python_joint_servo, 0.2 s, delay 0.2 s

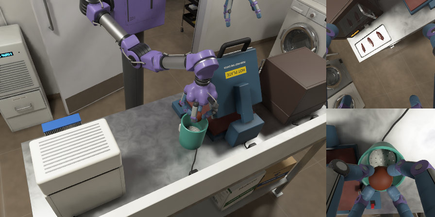R joints 62 -10 57 61 -155 -138, 759 -149 1074, 6 1 -100, -86 -50 -6, 42, tips 0 -30 178, 31 0 177, 0 31 177, -31 0 177. L joints 17 125 130 -96 80 -74, 467 414 1261, 41 15 -90, 5 -99 -14, 195, tips 0 110 179, 110 0 179, 0 -110 179, -110 0 179. Camera 1226 -759 1881, -52 45 -72, 61 79 6
right.servo_j([1.088, -0.171, 0.986, 1.063, -2.700, -2.407])
right.gripper.move(0.042)
right.move_thumb(0.000, -0.030, 0.178)
right.move_index(0.031, 0.000, 0.177)
right.move_middle(0.000, 0.031, 0.177)
right.move_ring(-0.031, 0.000, 0.177)
left.servo_j([0.303, 2.188, 2.271, -1.681, 1.397, -1.287])
left.gripper.move(0.195)
left.move_thumb(0.000, 0.110, 0.179)
left.move_index(0.110, 0.000, 0.179)
left.move_middle(0.000, -0.110, 0.179)
left.move_ring(-0.110, 0.000, 0.179)

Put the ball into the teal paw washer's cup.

right.servo_j([1.059, -0.172, 1.002, 1.012, -2.644, -2.455])
right.gripper.move(0.027)
right.move_thumb(0.000, -0.020, 0.173)
right.move_index(0.017, -0.002, 0.171)
right.move_middle(0.000, 0.017, 0.171)
right.move_ring(-0.016, -0.001, 0.171)
left.servo_j([0.303, 2.188, 2.270, -1.680, 1.396, -1.287])
